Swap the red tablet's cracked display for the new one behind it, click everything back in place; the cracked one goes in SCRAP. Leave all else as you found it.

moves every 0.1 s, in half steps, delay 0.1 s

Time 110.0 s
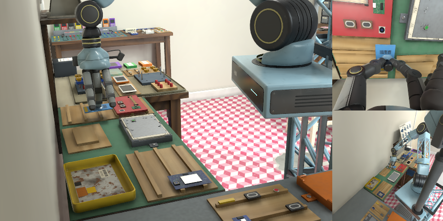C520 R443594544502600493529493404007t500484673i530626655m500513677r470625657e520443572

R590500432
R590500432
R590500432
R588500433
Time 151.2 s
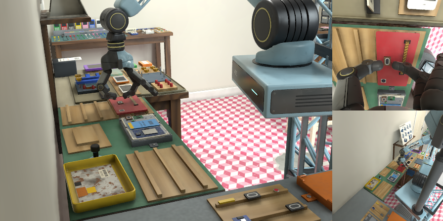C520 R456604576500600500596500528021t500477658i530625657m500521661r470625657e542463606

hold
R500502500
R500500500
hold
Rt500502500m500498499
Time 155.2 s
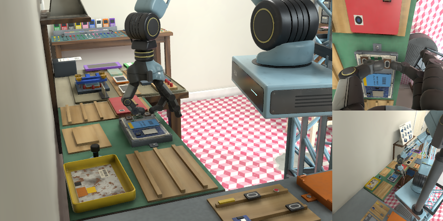C520 R482604537500600500596500528013t500480658i530595676m500516660r470595676e536447588

hold
hold
hold
R500506500
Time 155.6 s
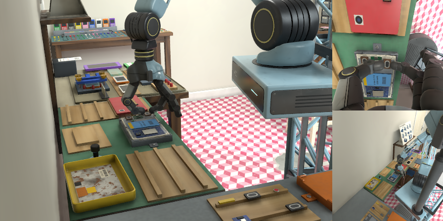C520 R482604537500600500596500528013t500480658i530595676m500516660r470595676e536447588

R501510502
R501510502
hold
hold
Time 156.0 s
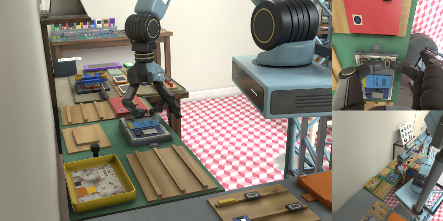C520 R482605537500600500596500529013t500480658i530595676m500516660r470595676e535448589

R500500500t500503498m500494497r500499500
Rt500501499m500498499r500499500
R500498500t500499500m500501500r500501500
Rr500501500
R500494500t500498500m500502500
R500488500t500497500i500511494m500504500r500511494
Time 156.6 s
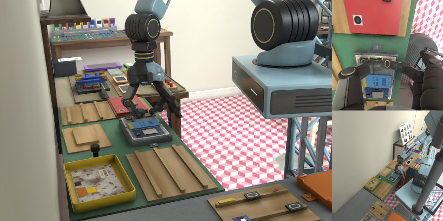C520 R482605537500600500596500529014t500480658i530595676m500517660r470596676e536448589

R497470505t500498500i500519490m500503500r500517491
R495456516i500520488r500519488
R482462550i500516489r500516489
R470478580i500507494r500512490
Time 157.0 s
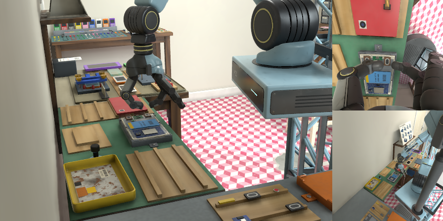C520 R481598539500600501596500529019t500478658i530614666m500520660r470612667e541444587

R460492602i500507495r500509492e543528550
R462498602r500506495e534534550
R466504592i500506495
R472510578i500507494
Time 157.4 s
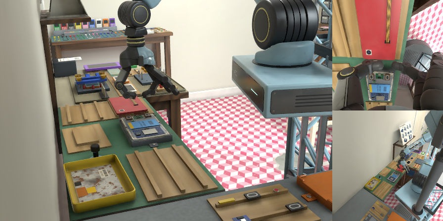C520 R474597559500600499596500529019t500478658i530619662m500520660r470624657e550448596

R481518552
R489526526
R496520508
R498508501
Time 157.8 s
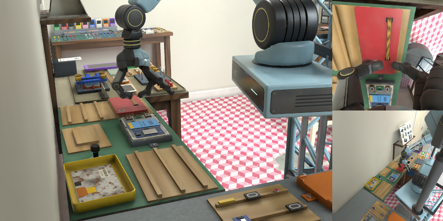C520 R470601569500600499596500529019t500478658i530624657m500520660r470624657e550454601

hold
hold
hold
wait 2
R502514499
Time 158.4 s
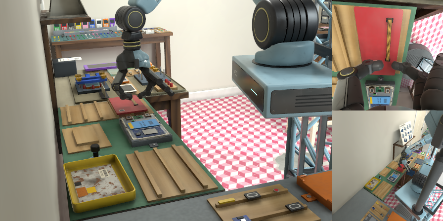C520 R470601569500600500596500529019t500478658i530624657m500520660r470624657e549454601

R502528499
R502530499t500501500
R500520500
R500510500
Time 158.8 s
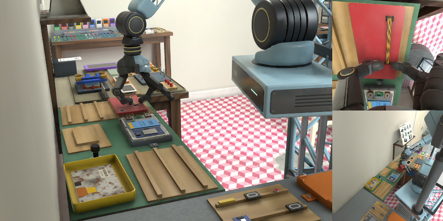C520 R471606569500600500596500529019t500478658i530624657m500520660r470624657e547456602

hold
R500500500
hold
Rm500499500
Rt500504500m500496500
Rt500505500m500495500
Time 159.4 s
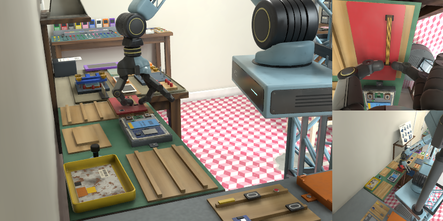C520 R471607569500600500596500529018t500478658i530624657m500519660r470624657e546457602

Rm500495500
Rt500504500m500495500
Rt500503500m500495500
Rt500499499m500498499
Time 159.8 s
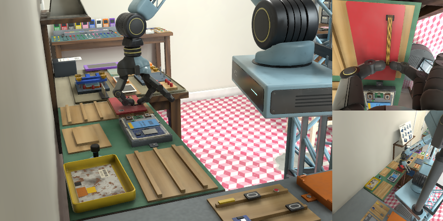C520 R471607569500600500596500529009t500483658i530624657m500515661r470624657e546457602

Rt500501498i500498502m500496497r500496504
Ri500493506m500495497r500493506
R499498498t500504498i500491508m500495497r500493506
R500494500i500491507m500495498r500492506
R500488500i500493505r500492506e511498503
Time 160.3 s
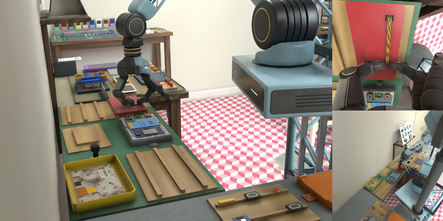C520 R470607569500600500596500529009t500482658i530619662m500514660r470619662e546457602

R500484500i500496503r500492506
R502480499r500492505
R500478500i500502498r500494504
R500482500
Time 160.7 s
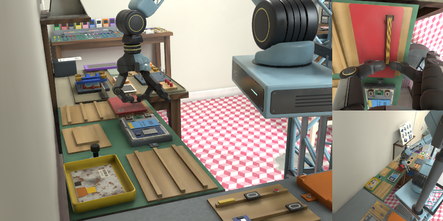C520 R471604569500600500596500528009t500482658i530609670m500514660r470610669e548456602

Rr500495503
R500498500
hold
hold
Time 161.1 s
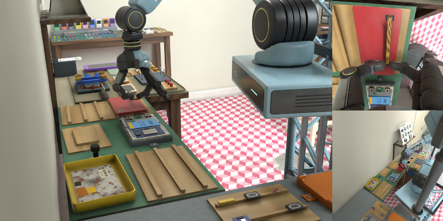C520 R471601569500600500596500529009t500482658i530605672m500514661r470604672e550454601

R502486487
R506464467m500494497r500498501
R513462435
R519478406
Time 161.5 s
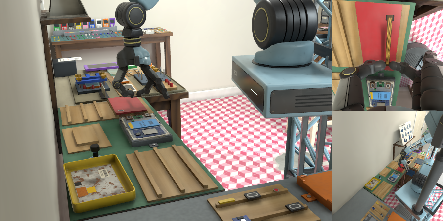C520 R471597564500600500596500528009t500482658i530605672m500514660r470602673e550452599

R522496389e463474461
R523500384
R525500383
R523500384
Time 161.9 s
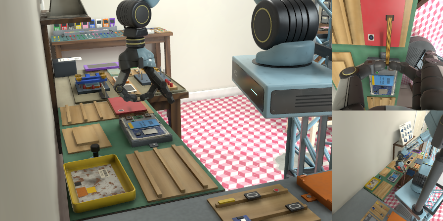C520 R476595542500600501596500528009t500482658i530605672m500514660r470602673e544445590

R523500384e445484452
R523500386
R521510397
R519524412
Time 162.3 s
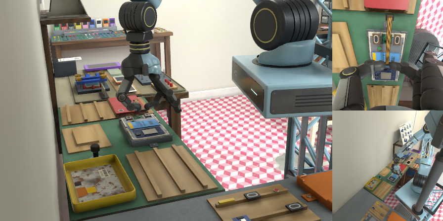C520 R481595518500600501596500528009t500482658i530605672m500514660r470601673e532440578

R511536442
R504542474
R500532494
R501516502498502501500
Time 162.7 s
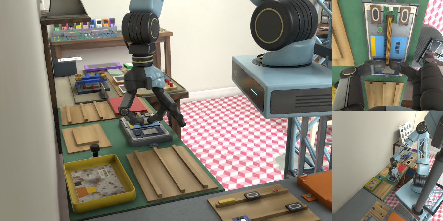C520 R482603508500600501596500528009t500482658i530605672m500514660r470601673e519443570

hold
hold
hold
hold
hold
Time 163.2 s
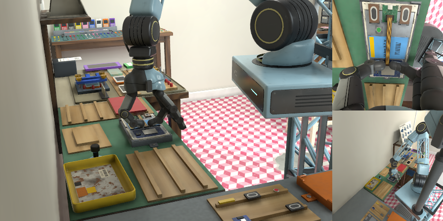C520 R482604508500600500596500528009t500482658i530605672m500514660r470601673e517444571

R500506500
R501510502500498500500
R501508502
hold
R500500500
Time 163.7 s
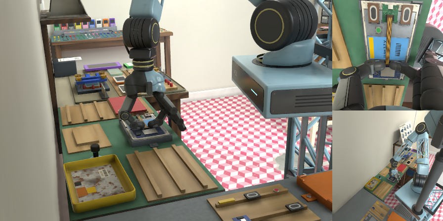C520 R482605508500600500596500528009t500482658i530605672m500514660r470601673e516445571

hold
Rt500502499i500505497m500495498r500499500
Rt500501499i500502499m500498499
R500498500t500499500i500501500m500501500r500501500
Ri500499501r500501500
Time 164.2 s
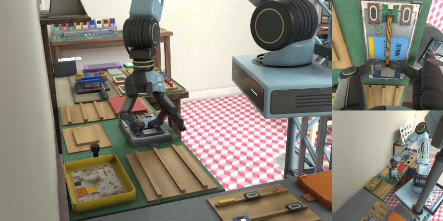C520 R483605508500600500596500528009t500482658i530607671m500514660r470600674e516445571

R500498500t500499500m500502500e502504508
R500494500t500497500i500507495m500504500r500508495
R500490500t500498500i500512492m500503500r500514491
R500488500r500518488
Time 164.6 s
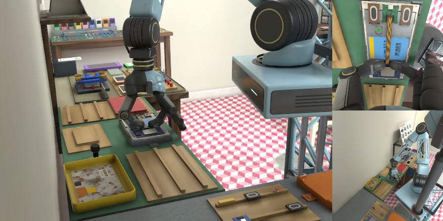C520 R482605508500600500596500528012t500481658i530607671m500516660r470603673e517445572

R500488500i500510492r500514490
Rr500510492
Ri500508493
R500500500i500508493r500503497
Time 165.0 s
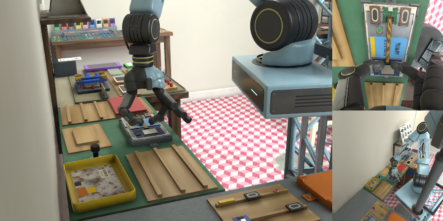C520 R482602508500600500596500529015t500480658i530617664m500518661r470621660e519443571

Ri500505496
R501498502t500502500i500504496m500498500
R497498511t500505500m500494500
R494496521
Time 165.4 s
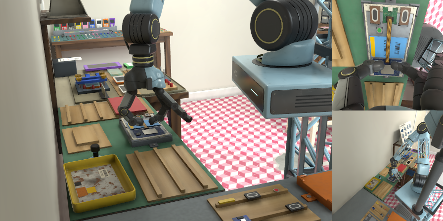C520 R482602508500600500596500529015t500480658i530623659m500518661r470621660e519443571

R489496533t500505500m500494499r500504496
R488498537t500504500m500494499
R489500539t500504500m500495500
R490502535t500504500m500496500
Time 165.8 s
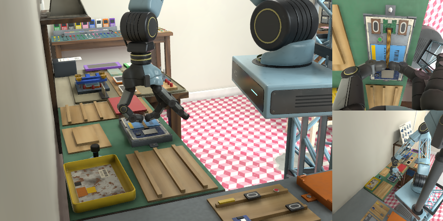C520 R481602514500600500596500528002t500485658i530624657m500511660r470620661e523443575

R492504528t500504500
R493508519t500500499
R497512509t500501499i500495504m500496498r500501499
R499514504i500494505r500499500
